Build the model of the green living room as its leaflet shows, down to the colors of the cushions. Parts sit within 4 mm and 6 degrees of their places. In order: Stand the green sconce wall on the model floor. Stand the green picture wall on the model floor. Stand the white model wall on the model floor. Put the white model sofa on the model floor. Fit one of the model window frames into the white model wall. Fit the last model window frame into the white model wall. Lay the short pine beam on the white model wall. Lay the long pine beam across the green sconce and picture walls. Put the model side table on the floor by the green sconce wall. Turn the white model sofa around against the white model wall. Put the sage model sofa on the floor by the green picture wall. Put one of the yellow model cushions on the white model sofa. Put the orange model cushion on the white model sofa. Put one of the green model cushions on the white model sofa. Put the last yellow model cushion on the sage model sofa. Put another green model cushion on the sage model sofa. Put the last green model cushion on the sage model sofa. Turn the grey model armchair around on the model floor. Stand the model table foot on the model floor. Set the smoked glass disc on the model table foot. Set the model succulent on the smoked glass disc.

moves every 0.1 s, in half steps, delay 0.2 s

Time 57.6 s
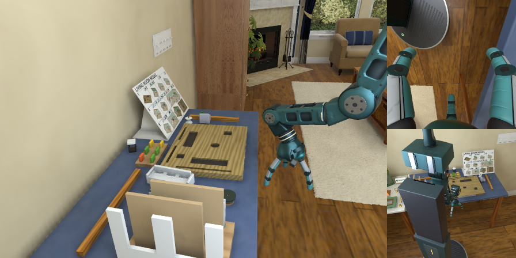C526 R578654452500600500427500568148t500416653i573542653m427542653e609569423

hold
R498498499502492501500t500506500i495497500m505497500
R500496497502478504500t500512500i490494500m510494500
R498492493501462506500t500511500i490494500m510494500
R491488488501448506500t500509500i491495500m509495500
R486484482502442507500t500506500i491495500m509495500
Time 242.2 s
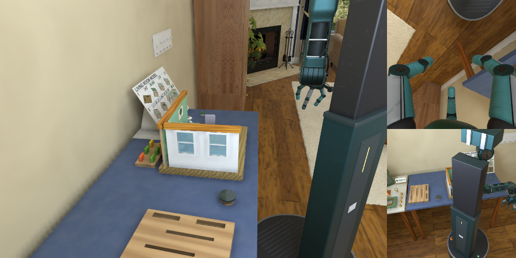C526 R633628574483597515401483498090t500450653i548528653m452527653e605571501

B548504579
B547504577
B546504574
B544504570
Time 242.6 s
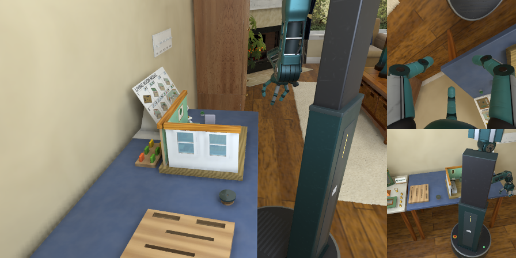C526 R595628593480597511405483473090t500450653i548528653m452527653e587571515

B541503566
B539503562
B536503558
B533503553
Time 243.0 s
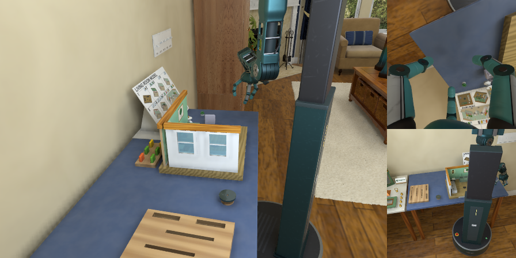C526 R559628600478597506414483452090t500450653i548528653m452527653e568571523

B530502546
B526502540
B522502535
B518502529
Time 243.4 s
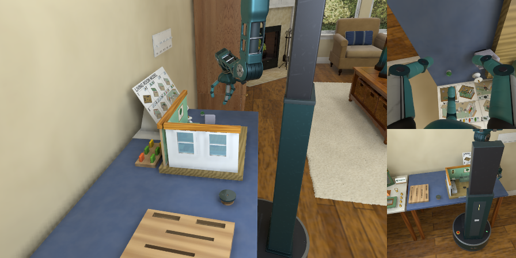C526 R528628601477597502424484437090t500450653i548528653m452527653e549571527

B514501522
R504500501 B510501516
B506501510
hold
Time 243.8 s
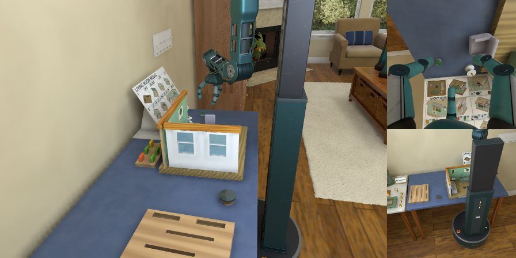C526 R514628599477597500430484431090t500450653i548528653m452527653e543571527

hold
hold
hold
hold
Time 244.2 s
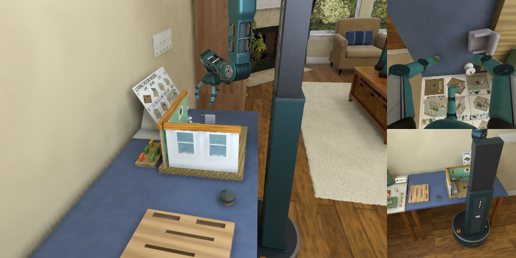C526 R513628599477597500430483430090t500450653i548528653m452527653e542571527

hold
hold
hold
R498498499500498500500 B500500500
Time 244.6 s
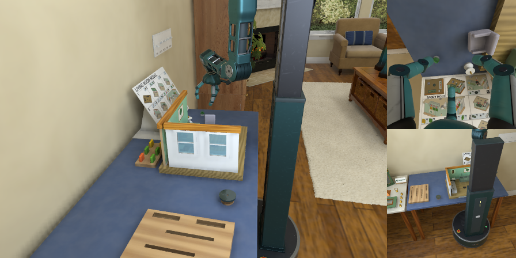C526 R512628599477597500430483430090t500450653i548528653m452527653e542571527

R486492492498492496500
R471482482497482490500
R454472471497470485500
R441464461496460479500
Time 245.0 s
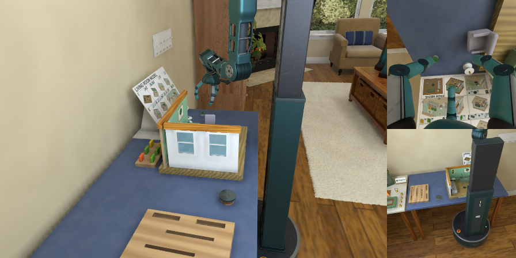C526 R510627597480598498433484427090t500450653i548528653m452527653e541571528

R429454452496452476500
R422448444494448475500
R425446436493446474500
R432444431493444474500
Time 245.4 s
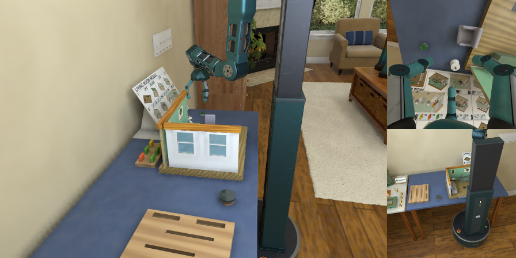C526 R497618588498600492458492410090t500450653i548528653m452527653e536571532

R437444428493442474500
R438450423493442474500
R439458416493442477500
R440468412494442478500
